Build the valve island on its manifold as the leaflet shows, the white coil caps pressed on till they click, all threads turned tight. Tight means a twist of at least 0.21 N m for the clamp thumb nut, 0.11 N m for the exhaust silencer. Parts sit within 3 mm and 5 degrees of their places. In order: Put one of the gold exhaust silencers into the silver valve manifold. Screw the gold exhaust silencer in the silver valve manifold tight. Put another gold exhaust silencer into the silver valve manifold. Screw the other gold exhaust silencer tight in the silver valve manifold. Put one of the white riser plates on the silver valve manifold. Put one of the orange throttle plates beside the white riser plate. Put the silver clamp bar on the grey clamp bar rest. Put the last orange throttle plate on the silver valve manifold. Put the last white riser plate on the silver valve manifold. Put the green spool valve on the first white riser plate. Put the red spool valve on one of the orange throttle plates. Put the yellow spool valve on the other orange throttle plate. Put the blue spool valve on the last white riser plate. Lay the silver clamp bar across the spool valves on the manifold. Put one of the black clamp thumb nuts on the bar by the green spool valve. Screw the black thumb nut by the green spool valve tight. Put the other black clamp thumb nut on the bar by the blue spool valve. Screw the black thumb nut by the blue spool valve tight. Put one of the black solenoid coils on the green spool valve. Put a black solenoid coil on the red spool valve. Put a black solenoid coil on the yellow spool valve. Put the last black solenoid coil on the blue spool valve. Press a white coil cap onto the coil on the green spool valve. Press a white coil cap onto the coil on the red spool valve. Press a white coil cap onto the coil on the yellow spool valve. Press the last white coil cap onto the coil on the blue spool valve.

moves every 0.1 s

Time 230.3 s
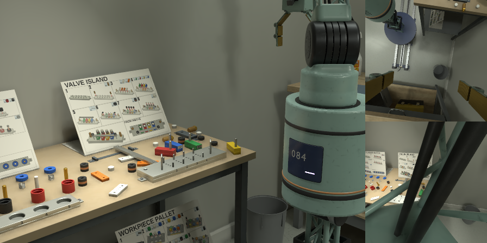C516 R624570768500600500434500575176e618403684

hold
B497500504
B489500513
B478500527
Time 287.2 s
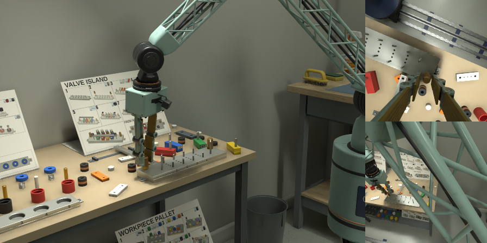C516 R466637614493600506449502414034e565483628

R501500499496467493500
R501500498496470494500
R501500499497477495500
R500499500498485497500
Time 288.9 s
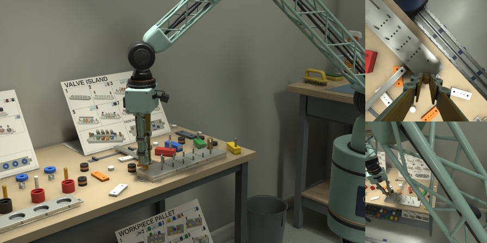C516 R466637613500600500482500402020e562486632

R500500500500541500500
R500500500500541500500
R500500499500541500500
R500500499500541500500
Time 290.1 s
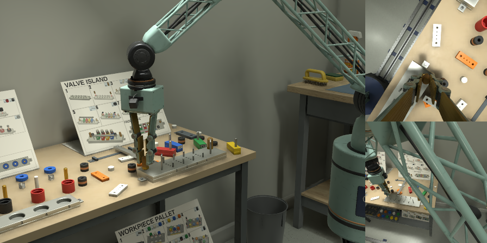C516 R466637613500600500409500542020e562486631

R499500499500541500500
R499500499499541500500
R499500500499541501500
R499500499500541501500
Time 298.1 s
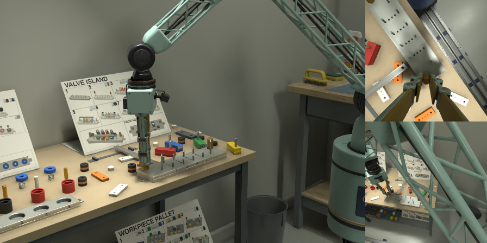C516 R466637613500600500496500400020e562486631

R500500500500512500500
R500500500500529500500
R500500500500539500500
R500500500500542500500
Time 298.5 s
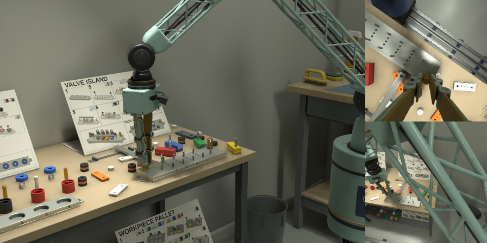C516 R466638613500600500455500411020e562486631

R500500500500542500500
R500500500500541500500
R500500500500541500500
R500500500500541500500
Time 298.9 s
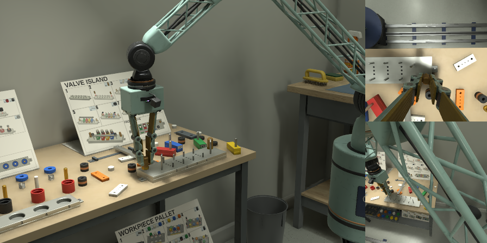C516 R466638613500600500412500453020e562486631

R500500500500542500500
R500500500500542500500
R500500500500542500500
R500500500500541500500
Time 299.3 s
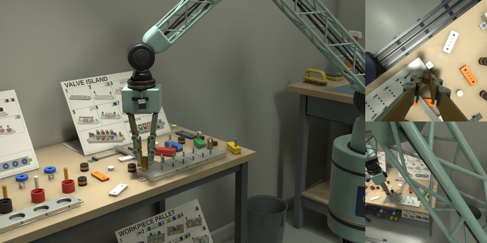C516 R466638613500600500401500514020e562486631

R500500500500541500500
R500500500500541500500
R500500500500542500500
R500500500500542500500
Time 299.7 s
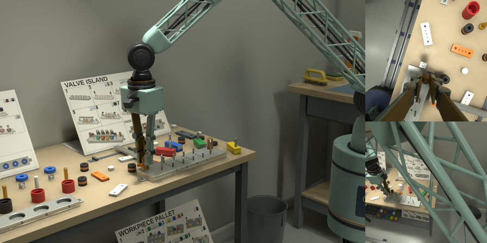C516 R466638613500600500427500569020e562486631

R500500500500541500500
R500500500500541500500
R500500500500542500500
R500500500500542500500
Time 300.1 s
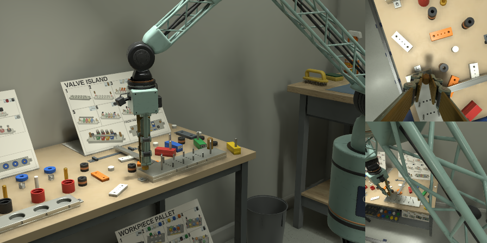C516 R466638613500600500473500596020e562486631

R500500500500541500500
R500500500500541500500
R500500500500541500500
R500500500500542500500
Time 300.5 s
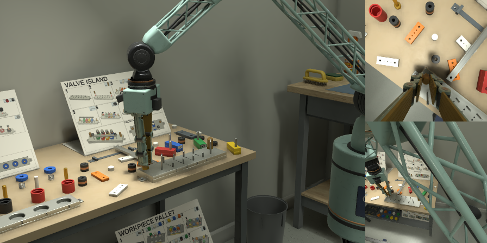C516 R466638613500600500533500594020e562486631

R500500500500542500500
R500500500500542500500
R500500500500541500500
R500500500500541500500
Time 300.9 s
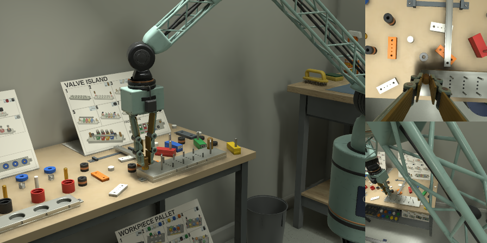C516 R466638613500600500586500551020e562486631

R500500500500541500500
R500500500500542500500
R500500500500542500500
R500500500500541500500
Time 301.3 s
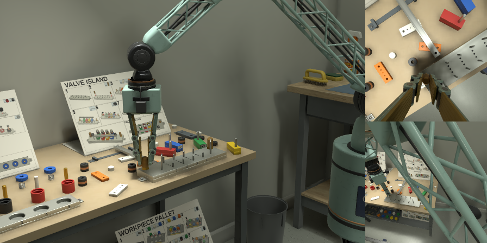C516 R466638613500600500600500492020e562486631

R500500500500541500500
R500500500500541500500
R500500500500542500500
R500500500500542500500
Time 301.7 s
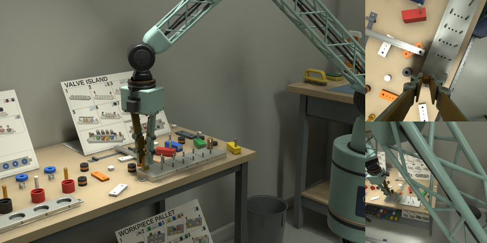C516 R466638613500600500577500436020e562486631

R500500500500541500500
R500500500500539500500
R500500500500526500500
R500500500500510500500
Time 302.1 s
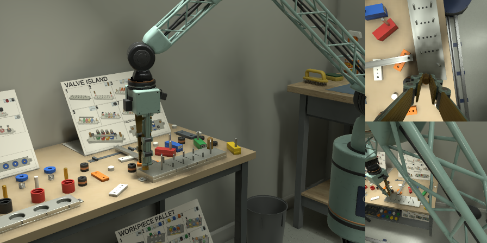C516 R466638613500600500540500408020e562486631

hold
R500500500500500500500
R500500500500500500510
hold
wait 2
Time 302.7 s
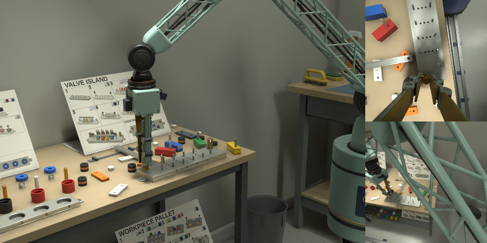C516 R466638613500600500540500408030e562486631

hold
hold
R500500500500498500500
R500500500500485500500
R500500500500469500500
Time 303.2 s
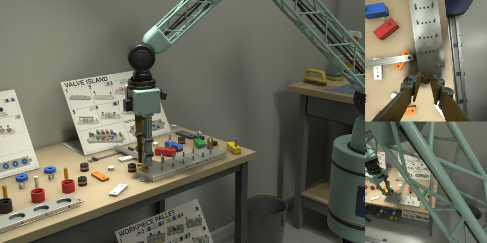C516 R466638613500600500548500412031e562486631

R500500500500460500500
R500500500500458500500
R500500500500458500500
R500500500500458500500
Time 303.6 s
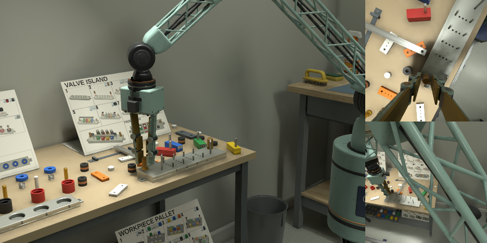C516 R466638613500600500586500448031e562486631

R500500500500459500500
R500500500500459500500
R500500500500459500500
R500500500500459500500
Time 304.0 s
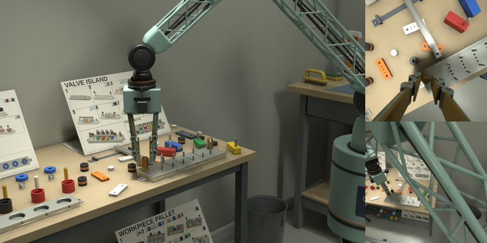C516 R466638613500600500600500507031e562486631

R500500500500459500500
R500500500500458500500
R500500500500458500500
R500500500501459500500
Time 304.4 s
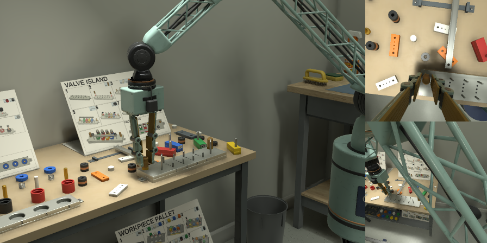C516 R466638613500600500577500564031e562486632

R500500500501459500500
R500500500500458500500
R500500500500458500500
R500500500500459500500
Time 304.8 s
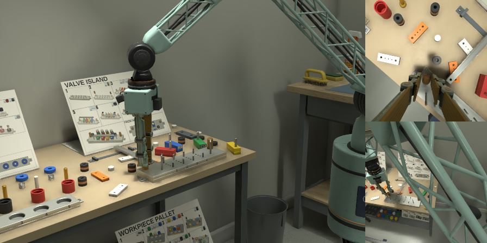C516 R466638613500600500518500598031e562486631

R500500500500459500500
R500500501500459500500
R500500500500458500500
R500500500500459500500
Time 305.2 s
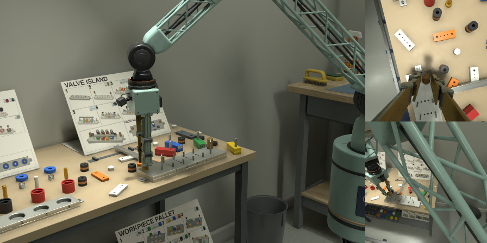C516 R466638613500600500458500591031e562486631

R500500500500459500500
R500500500500459500500
R500500500500458500500
R500500500501458500500
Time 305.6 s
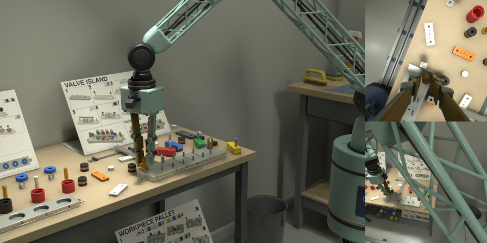C516 R466638613500600500413500550031e562486632

R500500500501459500500
R500500499500459500500
R500500500500459500500
R500500500500459500500
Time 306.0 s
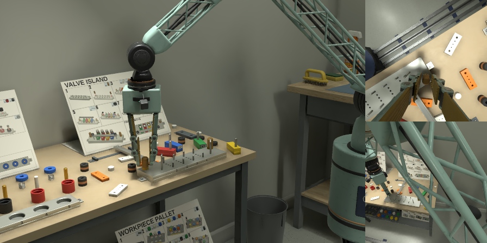C516 R466638613500600500400500491031e562486631

R500500500500459500500
R500500500500458500500
R500500500500459500500
R500500500500459500500
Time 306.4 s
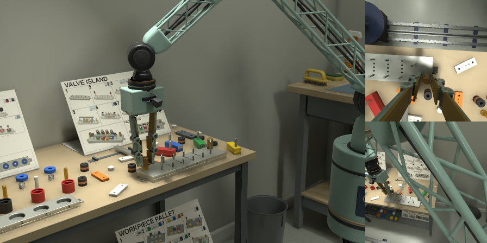C516 R466638613500600500424500435031e562486631

R500500500500458500500
R500500500500458500500
R500500500500459500500
R500500500500463500500
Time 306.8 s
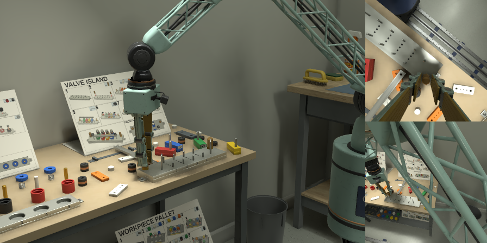C516 R466638613500600500476500403031e562486631

R500500500500477500500
hold
hold
R500500500500501500469
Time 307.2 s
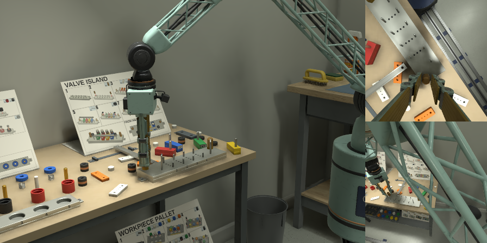C516 R466638613500600500496500400031e562486631

hold
hold
hold
R500500500
